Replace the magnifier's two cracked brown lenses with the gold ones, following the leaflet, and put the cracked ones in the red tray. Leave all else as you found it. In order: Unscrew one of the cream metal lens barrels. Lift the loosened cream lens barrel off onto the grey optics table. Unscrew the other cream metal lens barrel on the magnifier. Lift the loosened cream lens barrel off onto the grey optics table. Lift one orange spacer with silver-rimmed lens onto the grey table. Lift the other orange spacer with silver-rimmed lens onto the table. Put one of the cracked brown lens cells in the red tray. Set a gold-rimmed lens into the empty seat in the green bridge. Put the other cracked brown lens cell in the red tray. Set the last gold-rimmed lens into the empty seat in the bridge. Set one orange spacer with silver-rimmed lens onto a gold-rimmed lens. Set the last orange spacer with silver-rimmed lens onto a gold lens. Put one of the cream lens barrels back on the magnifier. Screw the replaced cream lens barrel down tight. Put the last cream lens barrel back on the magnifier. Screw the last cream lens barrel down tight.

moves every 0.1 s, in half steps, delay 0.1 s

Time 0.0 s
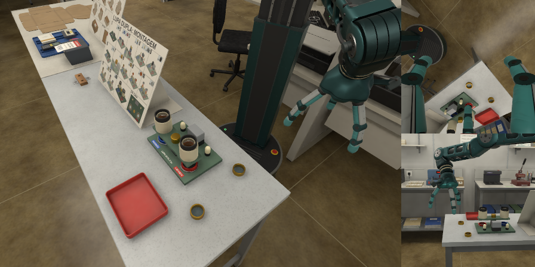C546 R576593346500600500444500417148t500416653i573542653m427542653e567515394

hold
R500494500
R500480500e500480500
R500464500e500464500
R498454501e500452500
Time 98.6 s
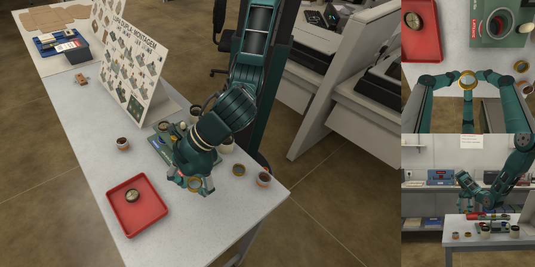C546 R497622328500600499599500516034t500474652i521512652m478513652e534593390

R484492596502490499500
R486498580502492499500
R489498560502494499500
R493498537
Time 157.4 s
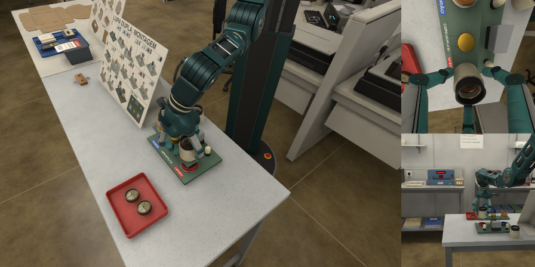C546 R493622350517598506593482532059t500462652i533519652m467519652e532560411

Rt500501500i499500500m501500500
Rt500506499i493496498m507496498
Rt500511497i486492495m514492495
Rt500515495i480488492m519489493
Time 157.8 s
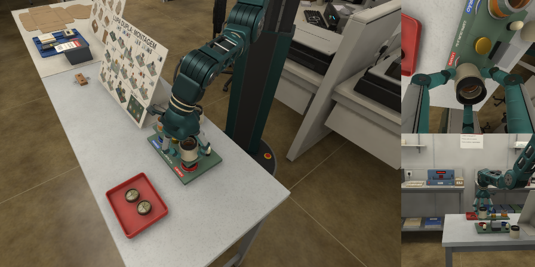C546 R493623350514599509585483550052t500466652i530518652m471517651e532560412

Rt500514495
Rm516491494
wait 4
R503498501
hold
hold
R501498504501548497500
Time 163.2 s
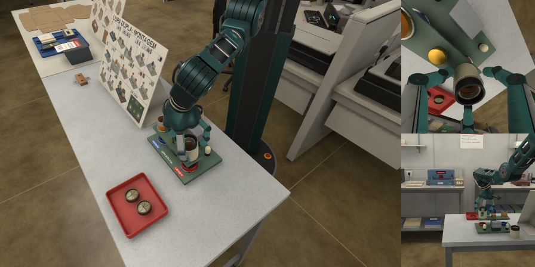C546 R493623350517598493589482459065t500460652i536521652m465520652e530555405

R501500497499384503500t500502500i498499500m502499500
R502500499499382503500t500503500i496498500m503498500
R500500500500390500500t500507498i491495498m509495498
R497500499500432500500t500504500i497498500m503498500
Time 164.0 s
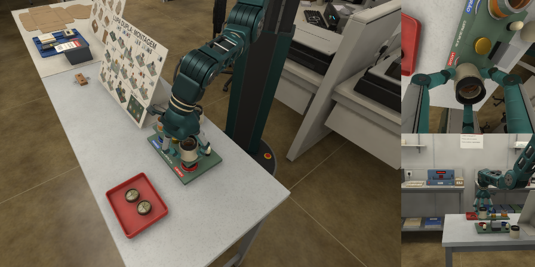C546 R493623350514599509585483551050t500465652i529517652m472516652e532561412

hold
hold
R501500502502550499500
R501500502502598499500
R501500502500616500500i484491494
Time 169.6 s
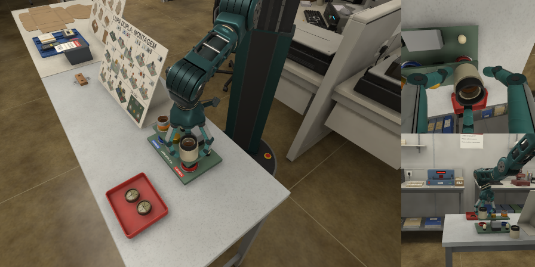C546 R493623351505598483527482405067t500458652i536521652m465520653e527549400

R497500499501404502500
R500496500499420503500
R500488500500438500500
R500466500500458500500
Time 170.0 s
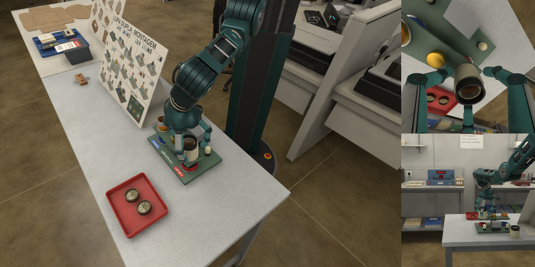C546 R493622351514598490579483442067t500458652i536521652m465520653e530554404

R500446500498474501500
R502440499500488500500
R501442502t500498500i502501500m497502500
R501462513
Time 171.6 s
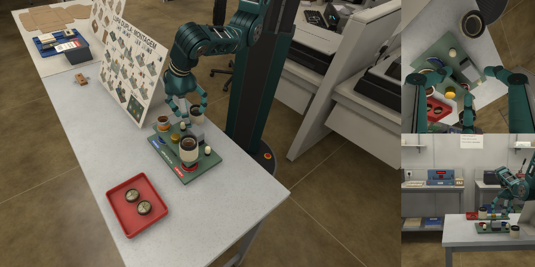C546 R493619381521597489585477453071t500456652i538522652m462522652e536571430

hold
B496500500
B484500500
B470500500
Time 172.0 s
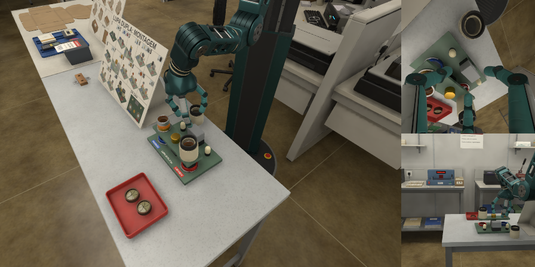C546 R493619383521597489585477453071t500456652i538522652m462522652e537571432

B463500500
B468500500
B483500500
hold
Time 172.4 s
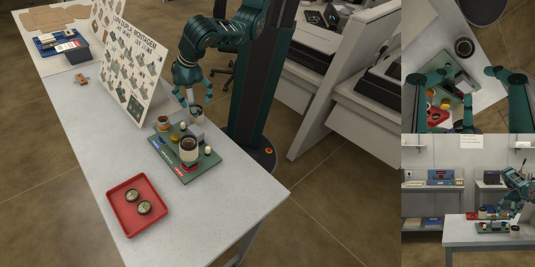C546 R499618397520597488585477453071t500456652i538522652m462522652e542571444

hold
hold
hold
hold
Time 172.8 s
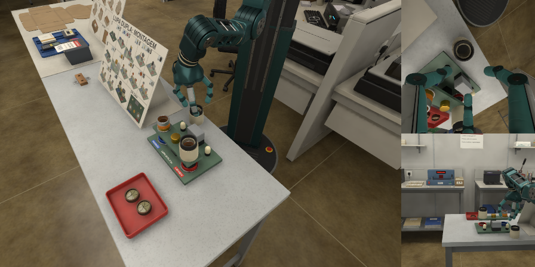C546 R497620393521597489585477453071t500456652i538522652m462522652e542571444

hold
hold
hold
hold
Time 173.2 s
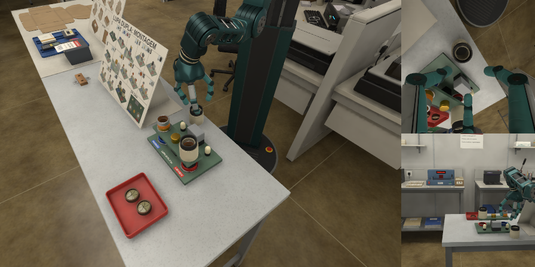C546 R498619396520597489585477453071t500456652i538522652m462522652e542571444

R500504504
R502504521
R501510536497502499500
R499516541497502497500
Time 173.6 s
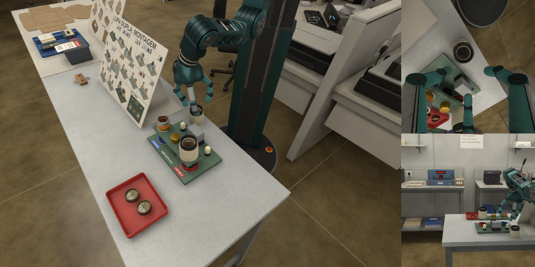C546 R498620397521597489585476453071t500456652i538522652m462522652e543572447

R497516536499502496500
R497514525
R499508513
R500502506
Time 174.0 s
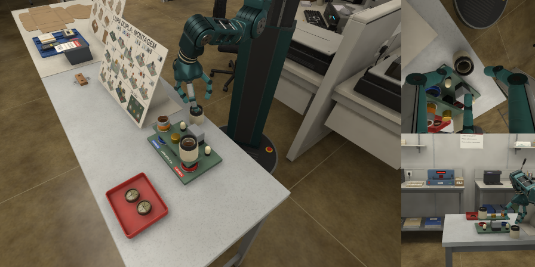C546 R497623404523597487584474452071t500456652i538522652m462522652e544573451

R500500504
hold
hold
hold
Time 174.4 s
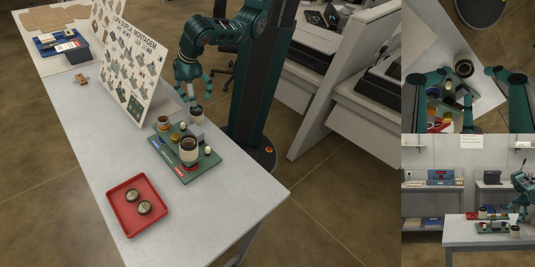C546 R497623405522597487584474452071t500456652i538522652m462522652e544573451

hold
R502508499t500502500i498499500m502499500
R503520501t500504499i495497499m505497499
R501538504t500502500i498499500m502499500
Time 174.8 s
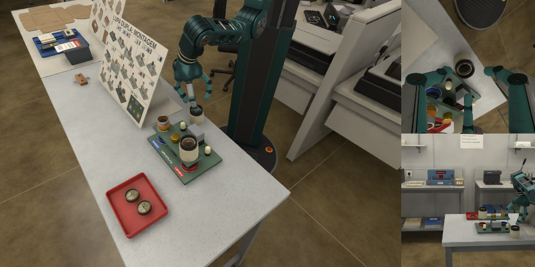C546 R498624405522597487584474452069t500457652i537521652m462522652e545574451

R500554504t500504500i495497499m506497499
R499560503t500500501i501501501m499500501
R500554500t500501501i499499501m501499501
R500540500t500502500i498499500m502499500
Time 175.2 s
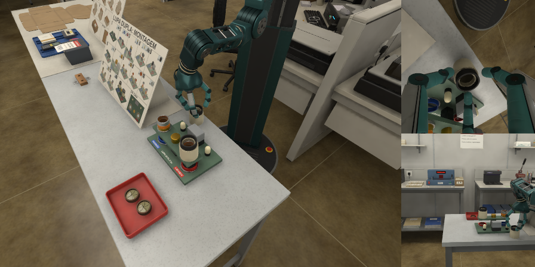C546 R498636406523597488584474452063t500460652i534520652m466520652e545574452

R500524500t500507499i491495498m509495498
R500510500t500501500i499500500m501500500
hold
Ri504502501m497502501
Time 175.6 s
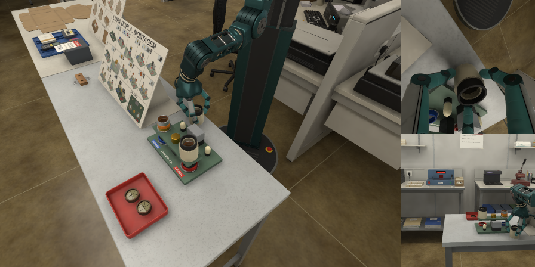C546 R498640405522597487584474452055t500463652i531518652m469518652e545574452

Rt500503500i498499500m502499500
Rt500505500i496498500m505497500
R500500500t500505500
Rt500501500i499499500m501499500
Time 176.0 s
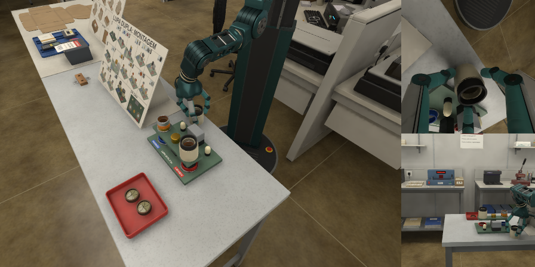C546 R498640406522597487584474452053t500465653i530518652m470517653e545574452

Rt500506498i492496497m508495497
Rt500512496i485491494m516491494
Rt500516494i481489492m520489491
Rm519489492
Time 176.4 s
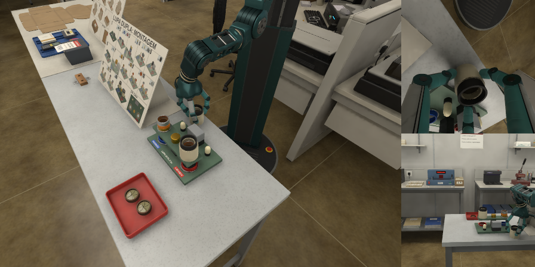C546 R498640406522597487584474452050t500467652i529517652m471517652e545574452

hold
hold
R500490500
R500476500
R499456498
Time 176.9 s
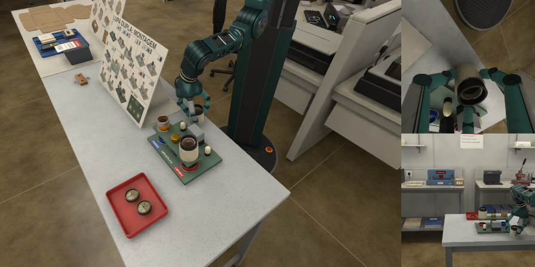C546 R498639406522597487584474452050t500467652i529517652m471517652e545574452

R499436498
R498416494500502500500
R498406488500504500500
R493408477499506498500
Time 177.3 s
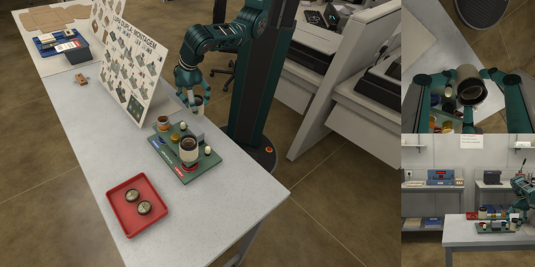C546 R497624405522597487584475451050t500467652i529517652m471517652e544573450

R491418465501508497500
R485444450502510499500
R478474438502512499500
R462494431502518499500
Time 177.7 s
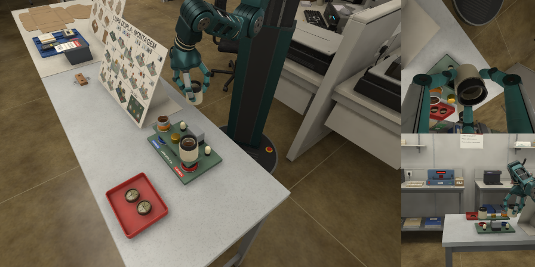C546 R495609396521597486580475446050t500467652i529517652m471517652e537568440

R446500429501522502500
R430502441501524502500
R423504457501522502500
R430502474499516503500
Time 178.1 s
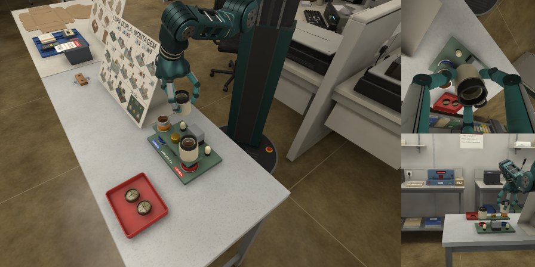C546 R482609382518597484570476433050t500467652i529517652m471517652e525556428

R447500484499512503500
R467500493499508503500
R485500495500504500500
R495500498500502500500
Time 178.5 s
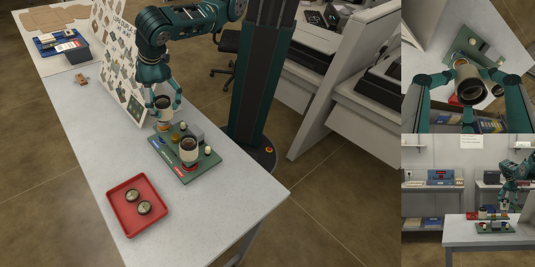C546 R472610379516597483565476428050t500467652i529517652m471517652e519549424

hold
hold
hold
hold
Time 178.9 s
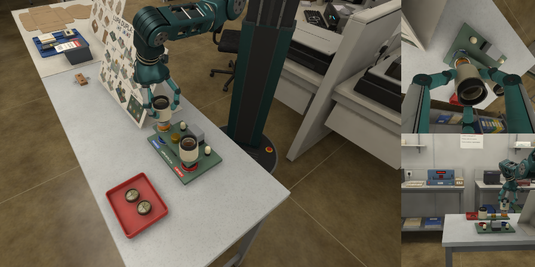C546 R472610378516597482565476427050t500467652i529517652m471517652e519549424

hold
R500508500
R500520500
R498534501
R498544501
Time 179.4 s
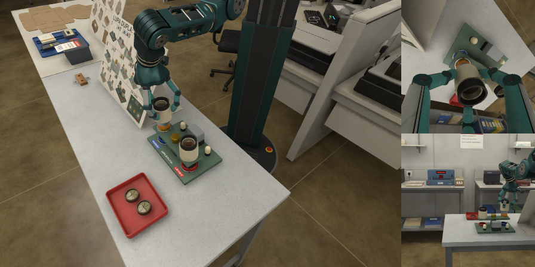C546 R472613378516597482565476427050t500467652i529517652m471517652e519548424

R498542501
R498532501
R500520500
R500512500501504502500
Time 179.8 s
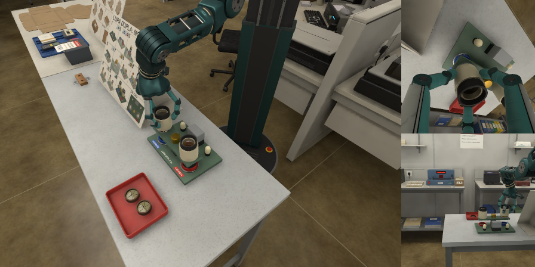C546 R471621379516597482565476427050t500467652i529517652m471517652e518547423

R500506500501520502500
R500502500498540501500
R503502501498572501500t500513496i483490494m517490493
R504502500500598500500
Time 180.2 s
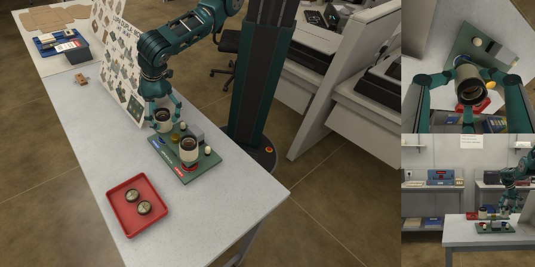C546 R471622379511597479547476415049t500467652i529517652m471516652e517546422

R506502498501608497500
R506502498499610498500t500512496i484491494m516491494
R506502498500612500500
R505502496499612498500i485491495
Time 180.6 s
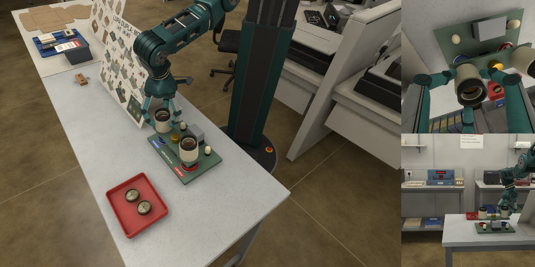C546 R472622379492597477472476407050t500467652i529517652m471517652e515542420

R503502497499610498500
R502502495499610498500
R502502495499610498500
R502500495497610499500
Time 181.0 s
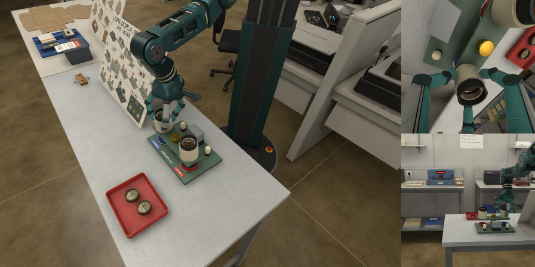C546 R472622378478597491412476458050t500467652i529517652m471517652e513541421

R500502496498610501500
R500502496500610500500
R499500496499610498500
R499502496497610499500
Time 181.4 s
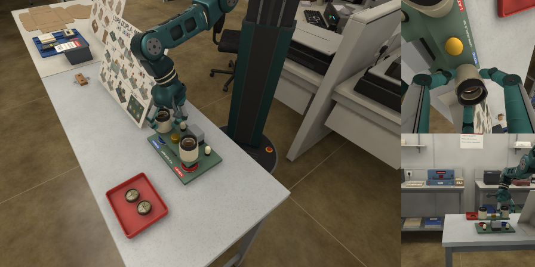C546 R472622378478597510410476536050t500467652i529517652m471517652e514545424

R497502497498610501500
R497500497500610500500
R497500499500610500500
R497500499501602502500
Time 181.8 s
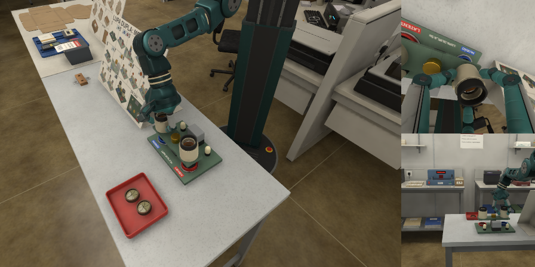C546 R472622378492597523466476591050t500467652i529517652m471517652e517549426

R499496498499564503500
R500490500498524501500
hold
hold
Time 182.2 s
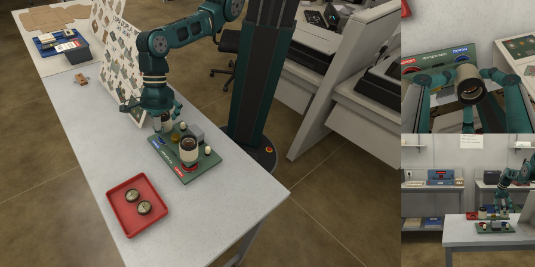C546 R472622378501597523504477597050t500467652i529517652m471517652e519551427

R502496499t500508498i489494496m512494496
R502500499t500503499i496498499m504498499
Rt500499500i501500500m499500500
Rt500499500
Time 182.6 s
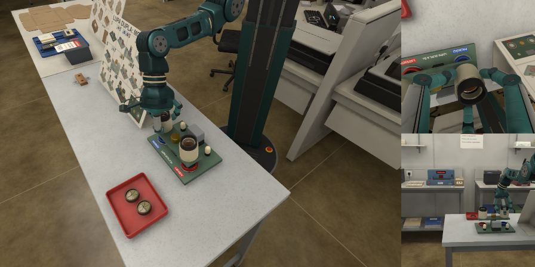C546 R472622378501597523504477597051t500466652i530517652m471517652e518551427

R500502500t500498500i501501500m499501500
Rt500498500i501501500m498501500
hold
R502500499502492499500t500498500i502501500m498501500
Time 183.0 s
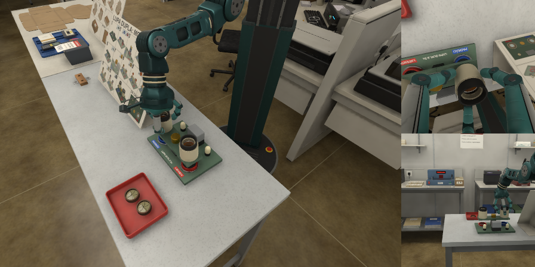C546 R472622378501597523504477597056t500464652i531518652m469518652e518551427

R503500501504452500500t500496500i503502500m497502500
R504500500505408502500i503502500m497502500
R504500500503388501500
R503500503502384499500
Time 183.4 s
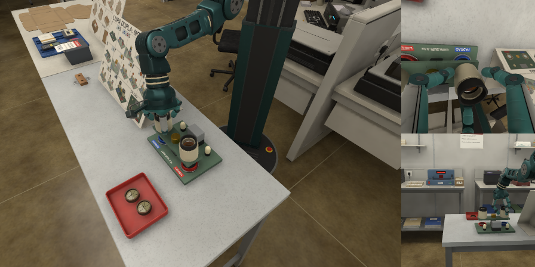C546 R472622378489597524460474588063t500460652i534520652m466520653e517548425

R501500504500384500500
R501500504500386500500t500499500
R501500504502386499500
R501498504502384499500
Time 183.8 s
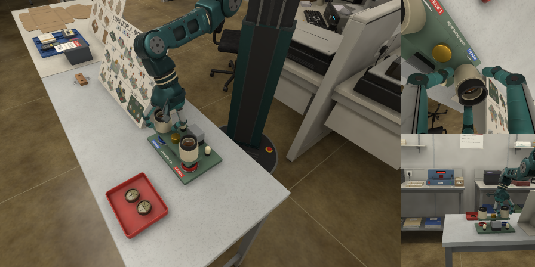C546 R472622378474596507407473527064t500459652i535520652m465520653e516546424

R500500504500384500500
R499500503500384500500
R499500503502386499500
R499498503502386499500
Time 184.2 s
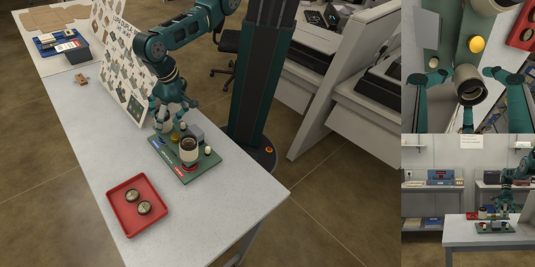C546 R472622379478596485420473446065t500459652i535520652m465520653e515545423

R498498501502384499500
R498500501500384500500
R497500499500386500500
R498502501501386502500t500502500i498499500m502499500
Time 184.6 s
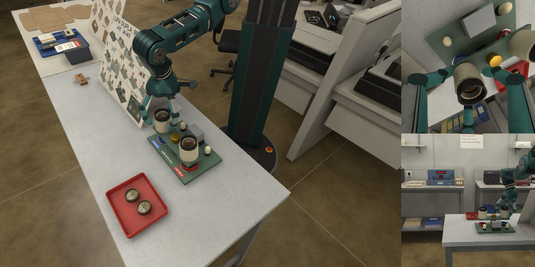C546 R471622379497596474489473404065t500459652i535520652m465520653e516545422

R497500497501384502500i496498499m504498499
R497500499501392502500t500507499i491495498m509495498
R498500501501434502500t500503500i497498500m503498500
R501502502500476500500t500504501i501501501m503498501
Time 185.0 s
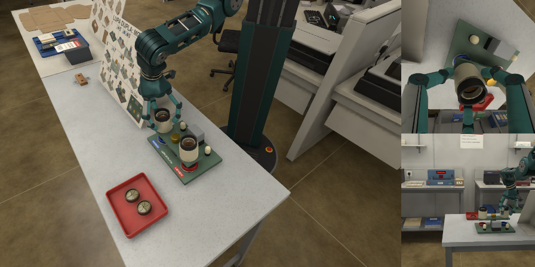C546 R471622379516597480561474425054t500463652i531518652m470517651e517547423

Rt500503501m498501501
Rt500504499i493496498m507496498
R502500499t500509497i485491495m514492495
R502500499500510500500t500513495i480489492m519489492
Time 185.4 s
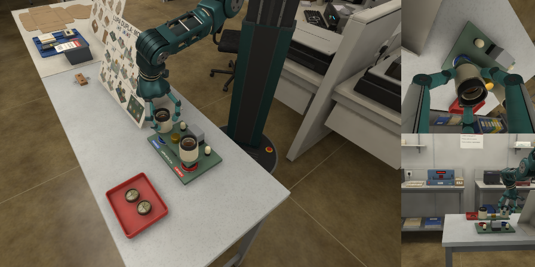C546 R471622379517596480565474428052t500466652i530517652m470517652e518547424

R504498499500548500500i482490493
R504498500500592500500
R506498500500612500500
R506498498500616500500
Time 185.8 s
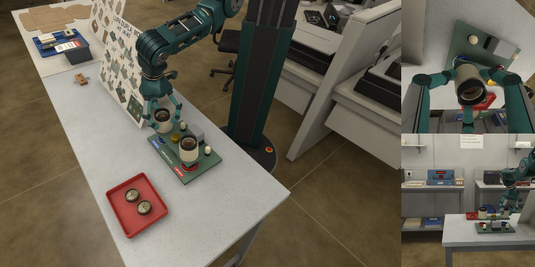C546 R471623379506597475526474407050t500467652i529517652m471517652e517546423

R506498498499616498500
R505498496499616498500
R505498496499616498500
R502498495500614500500
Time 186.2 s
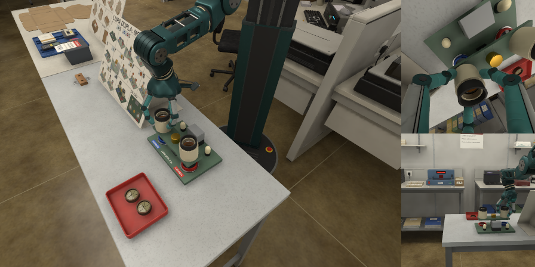C546 R472623379485597479445474420050t500467652i529517652m471517652e515544422

R502498495498614501500
R502498495498616501500
R500498494497616499500
R500498494497614499500
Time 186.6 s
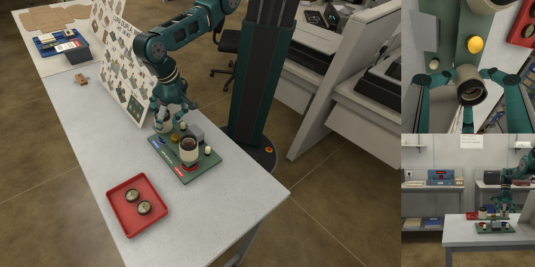C546 R472623378474596498404474490050t500467651i529517652m471517652e515545423

R498498494498614501500
R498498494500616500500m517488493
R497498497500616500500m517488493
R497498497498614501500t500510497i486491495m515490494
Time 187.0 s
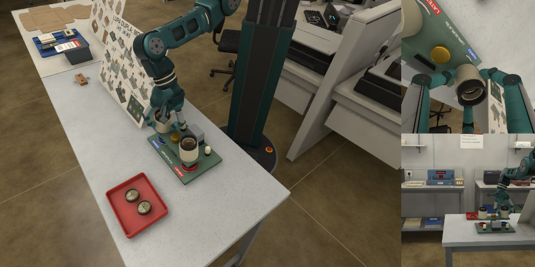C546 R472623378482597519430474567050t500467651i529517652m471517652e516546424

R497498497499616503500t500507498i489493496m511491496
R497498499500608500500t500504499i493495498m508494498
R497498499498566501500t500502499i497498499m503498499
R500500500498524501500t500499500i500500499m500500499
